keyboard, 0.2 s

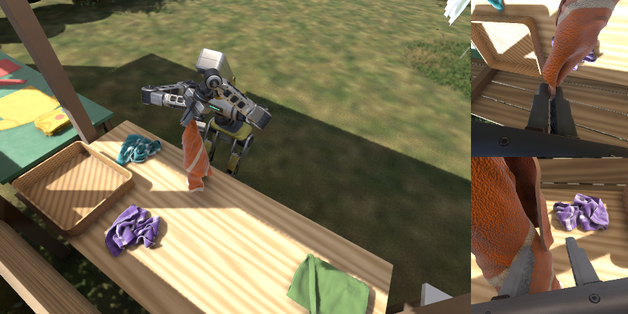R -185 846 812, -25 46 -85, -97 -11 23, 40. L -169 631 730, -54 82 -18, 60 23 -76, 5. Base. Camera 1936, 4 75 66, 100 -6 0

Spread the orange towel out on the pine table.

R> a1 f2 s3
